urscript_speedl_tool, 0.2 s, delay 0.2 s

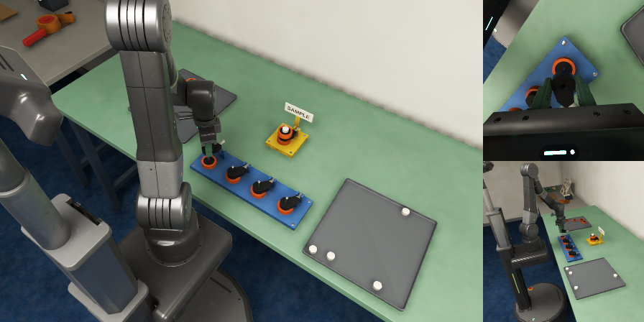R -101 885 771, 0 100 0, -23 0 97, 37. Base. Camera 982, 1 78 63, 100 -1 0

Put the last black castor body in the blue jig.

speedl(in_tool([0.001, -0.002, 0.058, 0.00, 0.00, 0.00]), a=5)
rq_move(200)
set_base([0.000, 0.000, 0.00])
